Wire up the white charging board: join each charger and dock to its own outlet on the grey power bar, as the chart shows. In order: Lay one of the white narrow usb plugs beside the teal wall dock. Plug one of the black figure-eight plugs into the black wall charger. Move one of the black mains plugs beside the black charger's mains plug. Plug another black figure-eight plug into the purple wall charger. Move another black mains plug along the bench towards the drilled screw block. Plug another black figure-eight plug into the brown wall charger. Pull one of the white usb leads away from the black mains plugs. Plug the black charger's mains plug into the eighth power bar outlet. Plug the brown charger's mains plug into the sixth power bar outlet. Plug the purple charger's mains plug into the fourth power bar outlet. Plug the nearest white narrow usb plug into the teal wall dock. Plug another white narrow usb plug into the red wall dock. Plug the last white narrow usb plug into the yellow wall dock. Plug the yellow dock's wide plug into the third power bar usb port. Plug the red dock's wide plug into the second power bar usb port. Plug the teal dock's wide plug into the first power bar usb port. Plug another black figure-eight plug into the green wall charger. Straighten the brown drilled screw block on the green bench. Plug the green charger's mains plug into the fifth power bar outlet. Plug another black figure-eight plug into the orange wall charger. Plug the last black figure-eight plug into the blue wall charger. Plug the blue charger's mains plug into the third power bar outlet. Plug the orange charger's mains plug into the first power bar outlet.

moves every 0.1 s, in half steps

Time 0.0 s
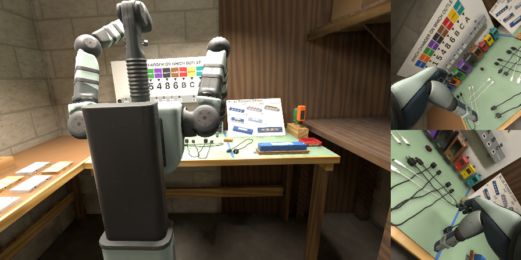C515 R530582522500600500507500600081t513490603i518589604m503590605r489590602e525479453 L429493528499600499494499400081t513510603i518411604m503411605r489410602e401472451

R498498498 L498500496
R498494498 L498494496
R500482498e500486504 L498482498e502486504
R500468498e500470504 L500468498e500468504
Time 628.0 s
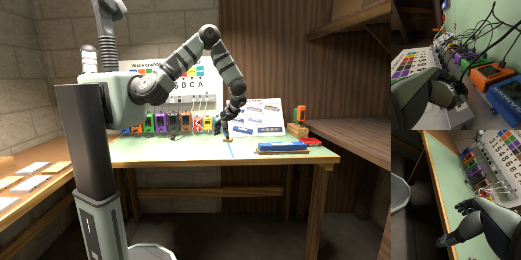C515 R530572477500600500448500585076t513495604i518583605m503584605r490584602e516467457 L365545625504574567400500506020t513477604i520445605m505445604r491464547e351463552

hold
Lt502481494i499511497
L500500496
hold
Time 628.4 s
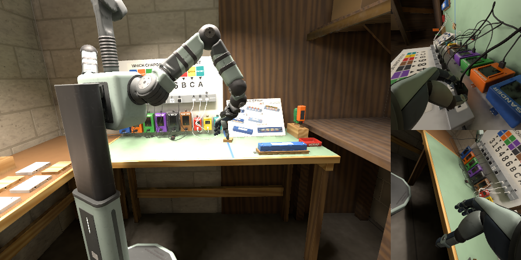C515 R530572477500600500448500585076t513495604i518583605m503584605r490584602e516467457 L365545625504574567400500506020t513477604i520445606m505445604r491464547e351463552

hold
hold
hold
hold
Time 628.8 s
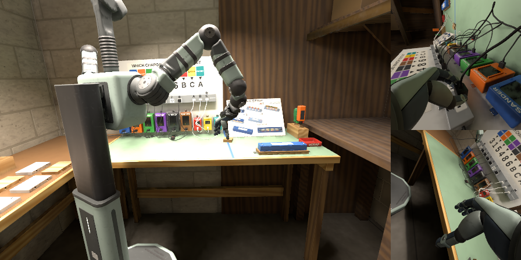C515 R530572477500600500448500585076t513495604i518583605m503584605r490584602e516467457 L365545625504574567400500506020t513477604i520445606m505445604r491464547e351463553

hold
hold
hold
L499496506
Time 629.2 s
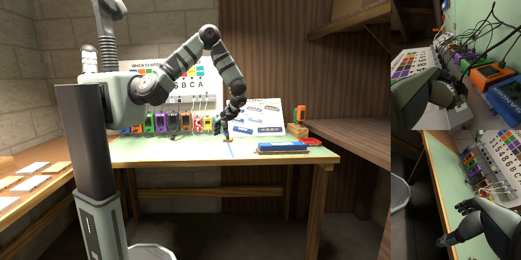C515 R530572477500600500448500585076t513495604i518583605m503584605r490584602e516467457 L365545625504574567400500506020t513477604i520445606m505445604r491464547e351463553

L499496513499500498500
L499496517
L498496518501498497500
L498496516
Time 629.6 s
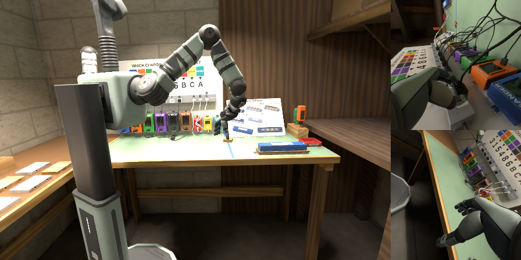C515 R530572477500600500448500585076t513495604i518583605m503584605r490584602e516467457 L365544629505575567400502505020t513477604i520445606m505445604r491464547e350464554

L500498512
L502498506
L504500502
L503500501
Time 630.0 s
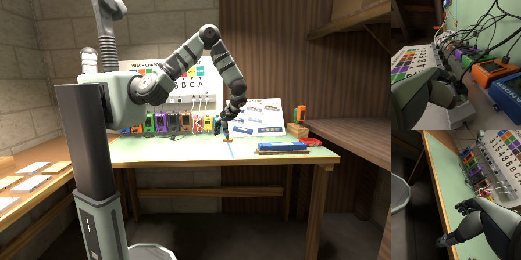C515 R530572477499600500448500585076t513495604i518583605m503584605r490584602e516467457 L366544630505574567400502505020t513477604i520445606m505445604r491464547e350465555

L503500501
L500498504
L498498508
hold
